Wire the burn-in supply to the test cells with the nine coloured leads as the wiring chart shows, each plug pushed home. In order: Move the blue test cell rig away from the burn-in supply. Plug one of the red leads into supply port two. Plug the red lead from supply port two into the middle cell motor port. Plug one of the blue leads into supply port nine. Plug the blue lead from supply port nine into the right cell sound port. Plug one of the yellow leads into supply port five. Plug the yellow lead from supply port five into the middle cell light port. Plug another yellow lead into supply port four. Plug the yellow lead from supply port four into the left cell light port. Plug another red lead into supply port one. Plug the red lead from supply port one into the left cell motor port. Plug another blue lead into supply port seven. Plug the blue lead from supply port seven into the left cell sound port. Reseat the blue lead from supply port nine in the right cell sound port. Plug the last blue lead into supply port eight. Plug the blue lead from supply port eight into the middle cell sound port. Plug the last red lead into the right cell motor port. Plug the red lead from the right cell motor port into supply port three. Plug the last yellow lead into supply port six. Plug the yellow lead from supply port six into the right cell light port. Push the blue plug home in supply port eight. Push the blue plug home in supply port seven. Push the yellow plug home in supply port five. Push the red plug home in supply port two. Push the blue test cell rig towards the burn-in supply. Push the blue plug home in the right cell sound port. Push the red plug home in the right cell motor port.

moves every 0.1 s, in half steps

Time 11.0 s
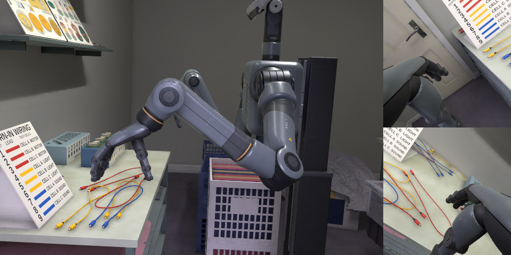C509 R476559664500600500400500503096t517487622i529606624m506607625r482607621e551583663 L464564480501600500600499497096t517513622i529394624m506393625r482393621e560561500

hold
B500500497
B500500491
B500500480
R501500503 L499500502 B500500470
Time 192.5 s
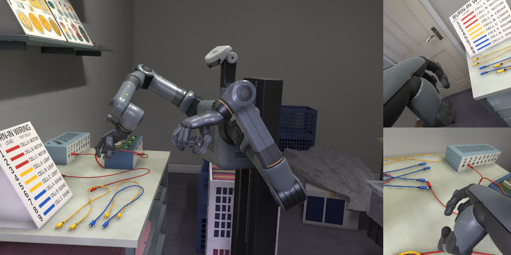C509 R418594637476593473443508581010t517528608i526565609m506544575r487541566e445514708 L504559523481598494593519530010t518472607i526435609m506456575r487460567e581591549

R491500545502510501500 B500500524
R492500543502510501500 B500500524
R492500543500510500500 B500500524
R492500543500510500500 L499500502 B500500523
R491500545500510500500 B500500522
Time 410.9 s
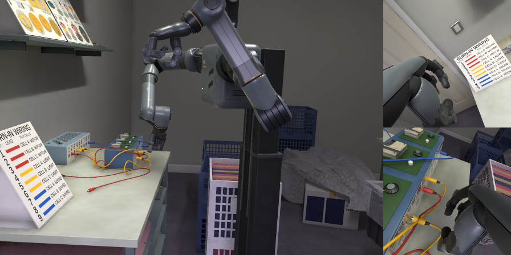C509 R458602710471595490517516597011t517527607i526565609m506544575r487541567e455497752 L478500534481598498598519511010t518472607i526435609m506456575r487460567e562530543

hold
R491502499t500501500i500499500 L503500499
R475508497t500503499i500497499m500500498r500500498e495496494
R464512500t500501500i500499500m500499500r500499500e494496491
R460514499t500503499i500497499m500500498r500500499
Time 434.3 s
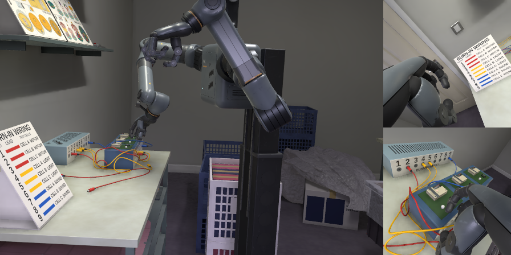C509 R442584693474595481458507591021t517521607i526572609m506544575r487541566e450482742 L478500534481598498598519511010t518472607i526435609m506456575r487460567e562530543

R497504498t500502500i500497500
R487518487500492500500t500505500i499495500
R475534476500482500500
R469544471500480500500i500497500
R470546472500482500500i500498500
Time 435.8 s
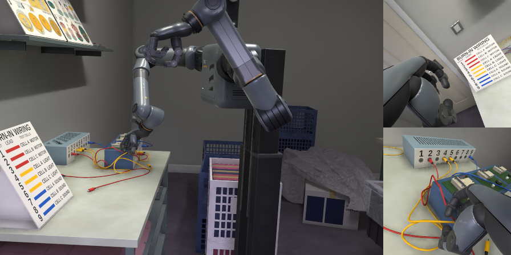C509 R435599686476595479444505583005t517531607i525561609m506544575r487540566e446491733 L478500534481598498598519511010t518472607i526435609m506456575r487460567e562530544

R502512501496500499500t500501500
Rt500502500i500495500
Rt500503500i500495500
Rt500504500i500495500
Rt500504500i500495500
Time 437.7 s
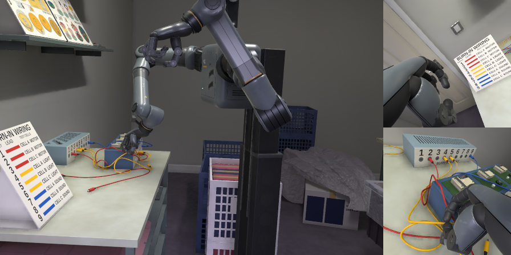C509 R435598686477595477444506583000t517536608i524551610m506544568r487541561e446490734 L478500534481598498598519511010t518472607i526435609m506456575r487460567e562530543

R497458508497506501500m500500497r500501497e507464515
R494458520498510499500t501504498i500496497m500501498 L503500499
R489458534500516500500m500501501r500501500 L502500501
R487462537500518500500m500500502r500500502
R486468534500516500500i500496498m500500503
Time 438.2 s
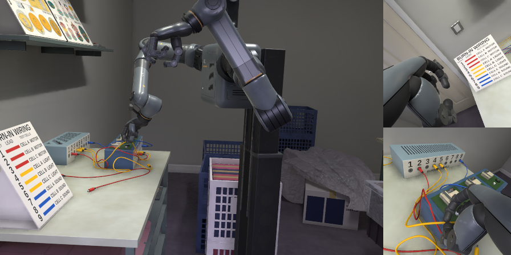C509 R433587692475595479453507588000t517536608i524551609m506544566r487542559e450481742 L478500534481598498598519511010t518472607i526435609m506456575r487460567e562530544

R491478523500510500500
R496490509r500500501
hold
hold
R500500500
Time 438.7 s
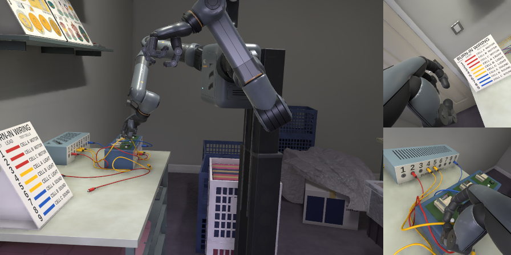C509 R431584695474595480457507590000t517536608i524551610m506544568r487542561e452479745 L478500534481598498598519511010t518472607i526435609m506456575r487460567e562530544

R497498515500506500500
R491494538500512500500
R486490563500520500500
R481486581500526500500
R475490590502530501500
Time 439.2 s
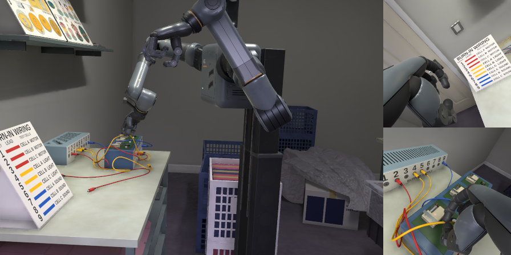C509 R428582707472595484470507595000t517536608i524551610m506544568r487542561e457477753 L478500534481598498598519511010t518472607i526435609m506456575r487460567e562530544

R469500588502532501500
R465514580500532500500
R461524568500532500500
R460526555500530500500e493512495
R469522542500522500500
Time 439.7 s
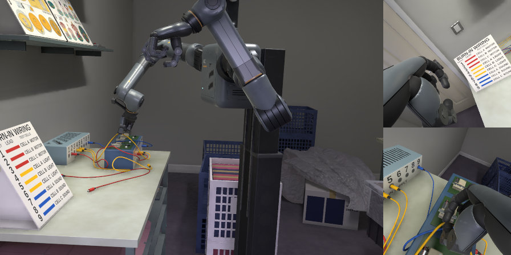C509 R418586728468595493500507600000t517536608i524551610m506544568r487542561e462478759 L478500534481598498598519511010t518472607i526435609m506456575r487460567e562530544

R480512525500514500500
R494504513i500496497
Rt501505498i500495497m500500499r500500499
Ri500496497
Rt501504498i500497498
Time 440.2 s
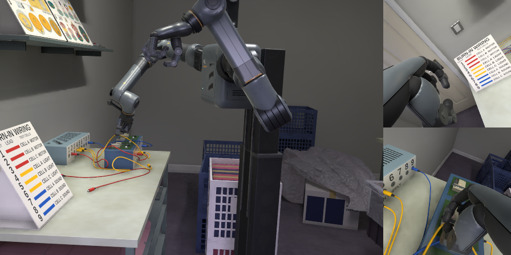C509 R416587731468595495506507600000t517536608i524550609m506544567r487542560e461479758 L478500534481598498598519511010t518472607i526435609m506456575r487460567e562530543

Rm500500501r500500501
R489500505501500498500
R474500514503500492500
R462502517502500487500
R456506518503500485500
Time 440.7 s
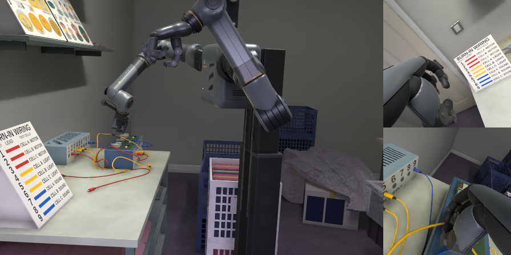C509 R409588734474597497506505600000t517536608i524550609m506544568r487542561e460480757 L478500534481598498598519511010t518472607i526435609m506456575r487460567e562530543

R457512514503500485500
R458520508503500485500
R462524503503500485500
R467528499503500485500i500496497
R477522499501500491500t501505498r500500499
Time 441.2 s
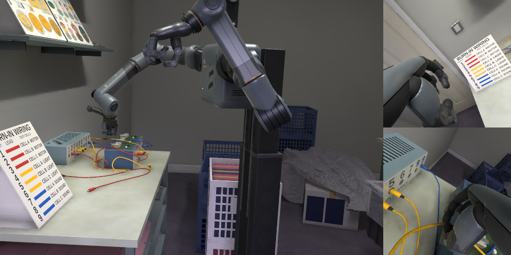C509 R400594736488599500507500600000t517536608i524550609m506544568r487542561e454486750 L478500534481598498598519511010t518472607i526435609m506456575r487460567e562530543

R490512500i500495497m500500499
R497502501500498500500i500496497m500500498r500500498
Rt501504499i500497498m500500499r500500499
Rr500500501
Rm500500501
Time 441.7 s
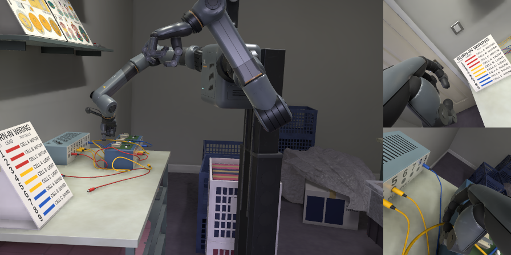C509 R399595735489599500506500600000t517536608i524551609m506544567r487542560e453488749 L478500534481598498598519511010t518472607i526435609m506456575r487460567e562530543

R499500502i500496498
Rm500499501
hold
hold
R497508501
R493514500m500500501
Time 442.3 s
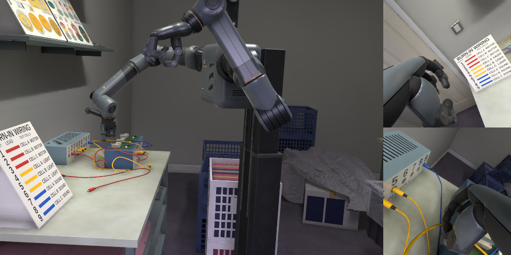C509 R398596736489599500506500600000t517536608i524551610m506544568r487542561e453488748 L478500534481598498598519511010t518472607i526435609m506456575r487460567e562530543

R494510501t500499499i500502499m500500502r500499502
R497502501t500491500i501513500m500500505r500499504
Rt500485501i502520500m500500506r500499505
Rt500486500i502518500r500499504
hold
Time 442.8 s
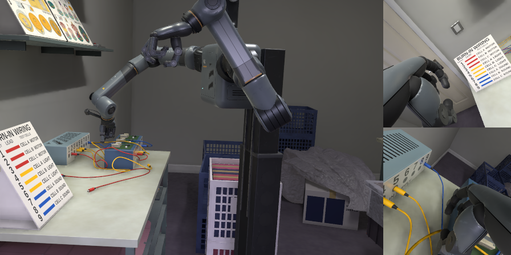C509 R398597736489599500506500600018t517523608i526569609m506543575r487540566e452489748 L478500534481598498598519511010t518472607i526435609m506456575r487460567e562530543

Rr500500501
hold
R500496500
R502478497
R505458493
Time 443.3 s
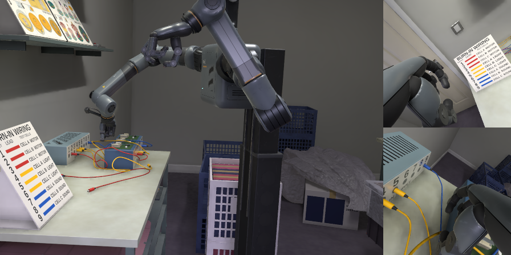C509 R398594735489599500506500600020t517521608i526571609m506543575r487540567e453488748 L478500534481598498598519511010t518472607i526435609m506456575r487460567e562530543

R506448492500502500500
R509444487499504502500t500503500i500497500
R520448468497506508500t500505500i499495500
R533452448498510513500e506466499
R547462431499514516500
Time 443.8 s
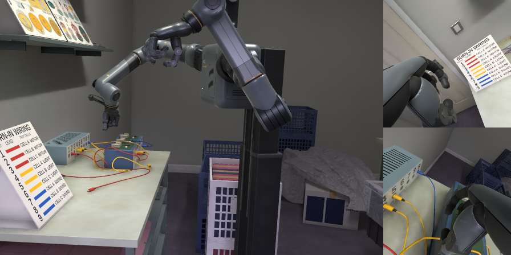C509 R404580726481598500512503599014t517525608i526567609m506543575r487540567e456479751 L478500534481598498598519511010t518472607i526435609m506456575r487460567e562530543

R555474416498516518500t500500499i500498499m500500499
R556492407497518515500t500499500i500499500m500501500
R556508407499516509500t500498500
R556516407500516507500t501502499i500497499m500500499r500500499
R554518411500516507500t500501500i500499500m500499500r500500501
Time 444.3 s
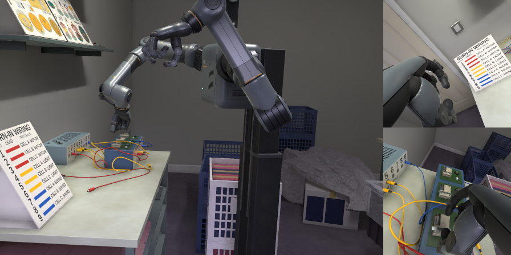C509 R419579702470595503527506596013t517526607i526565608m506544574r487540566e450480741 L478500534481598498598519511010t518472607i526435609m506456575r487460567e562530543

R545514427498512506500t500502500i500501500r500500501
R533510448499508504500m500500501r500500501
R519506472499504502500
hold
hold
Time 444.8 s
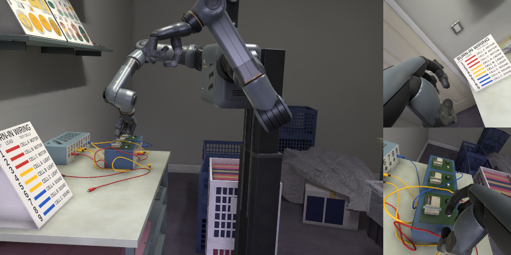C509 R425581692468595504532507595012t517527608i526566609m506544575r487540567e446485732 L478500534481598498598519511010t518472607i526435609m506456575r487460567e562530543

hold
hold
hold
R484514499i500499500
R467530495
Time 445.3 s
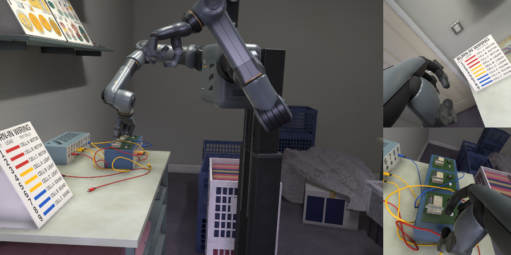C509 R423583692468595504532507595012t517527608i526566609m506544575r487540567e446485732 L478500534481598498598519511010t518472607i526435609m506456575r487460567e562530543

R458540493
R460540495
R473536496e493520476
R489532498
R498526499
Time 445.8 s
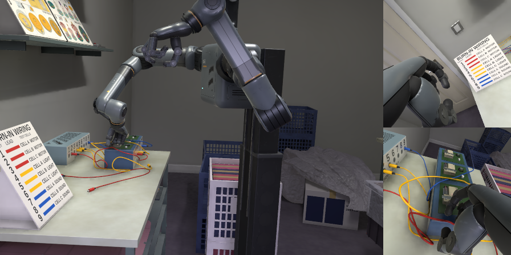C509 R416593691468595504532507595012t517527608i526565609m506544575r487540567e444492726 L478500534481598498598519511010t518472607i526435609m506456575r487460567e562530544

R500522500
R499514502
hold
hold
R502498501t500503500i500497500
Rt500505500i500495500
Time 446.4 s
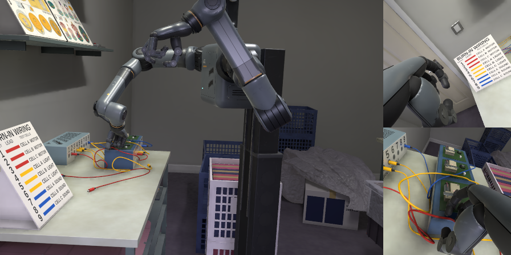C509 R415596691468595504532507595011t517527608i526565609m506544575r487540567e444494725 L478500534481598498598519511010t518472607i526435609m506456575r487460567e562530544

hold
Ri500495500
Ri500495500
Rt500501500i500495500
Rt500502500i500495500
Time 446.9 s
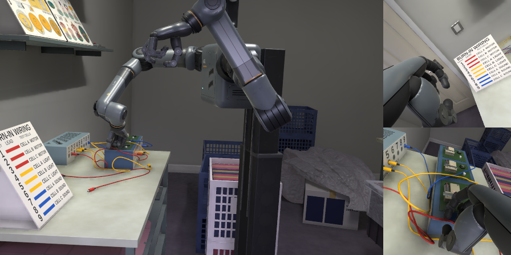C509 R415596691468595504532507595002t517532608i525557609m506544575r487540567e444494725 L478500534481598498598519511010t518472607i526435609m506456575r487460567e562530544

Rt500503500i500495500
Rt500504500i500495500
Rt500505500i500495500
Ri500495499
Rt500505500i500495499
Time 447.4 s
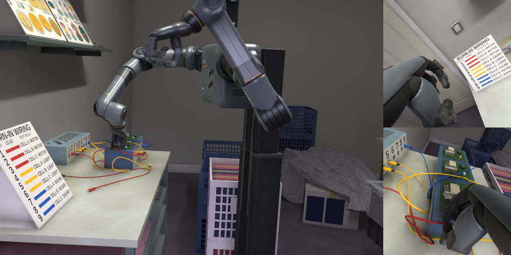C509 R415596691468595504532507595000t517536609i524551610m506544575r487540567e444494725 L478500534481598498598519511010t518472607i526435609m506456575r487460567e562530544

Rt500505499
Rt500503498i500497498r500500499
Rt500506497i499494496m500500497r500500497
Rt501507496i500494495
Rm500500497r500500497
Rm500500497r500500497
Rm500500497r500500497
